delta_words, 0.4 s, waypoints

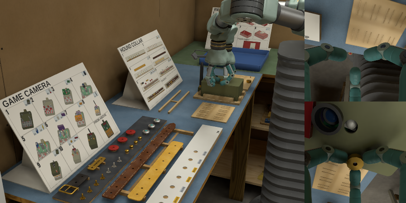R 319 574 1611, 0 100 0, 86 0 -52, 26, tips 0 -21 132, 17 11 132, -18 10 132. L 252 511 1406, 1 100 1, -33 0 94, 29, tips 0 23 133, 20 -11 133, -19 -11 133. Base. Camera 663, 0 38 92, 100 0 0

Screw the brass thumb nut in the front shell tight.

R right 0 ccw 59 open 1t500501500i500500500m500500500 L right 0 tipaway 0 open 1t500501500i499499500m500500500 B500500500
